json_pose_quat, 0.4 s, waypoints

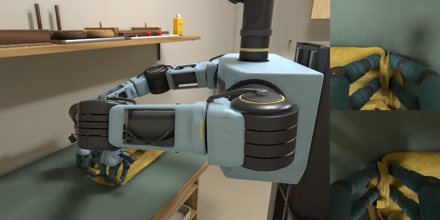R 554 -151 819, -7 -4 -100, -38 -92 6, 5, tips 19 -10 132, 19 11 132, -19 12 131, -19 -16 131. L 451 -109 819, 6 -10 -99, 38 92 -7, 6, tips 18 9 132, 19 -12 131, -19 -11 132, -19 8 132. Base. Camera 152 588 1315, 16 -93 -32, -99 -17 -1
{"right": {"position": [0.554, -0.151, 0.819], "rotation": [0.026, 0.980, -0.194, -0.032], "gripper": 0.005, "thumb": [0.019, -0.010, 0.132], "index": [0.019, 0.011, 0.132], "middle": [-0.019, 0.012, 0.131], "ring": [-0.019, -0.016, 0.131]}, "left": {"position": [0.451, -0.109, 0.819], "rotation": [0.037, 0.191, 0.980, -0.042], "gripper": 0.006, "thumb": [0.018, 0.009, 0.132], "index": [0.019, -0.012, 0.131], "middle": [-0.019, -0.011, 0.132], "ring": [-0.019, 0.008, 0.132]}, "base": [0.000, 0.000, 0.000]}

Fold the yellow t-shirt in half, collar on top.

{"right": {"position": [0.553, -0.154, 0.817], "rotation": [0.026, 0.980, -0.194, -0.033], "gripper": 0.000, "thumb": [0.019, -0.001, 0.129], "index": [0.019, -0.001, 0.127], "middle": [-0.019, 0.003, 0.127], "ring": [-0.019, -0.009, 0.128]}, "left": {"position": [0.450, -0.111, 0.817], "rotation": [0.037, 0.191, 0.980, -0.041], "gripper": 0.000, "thumb": [0.018, 0.004, 0.131], "index": [0.019, -0.005, 0.130], "middle": [-0.019, -0.001, 0.130], "ring": [-0.019, 0.001, 0.130]}}
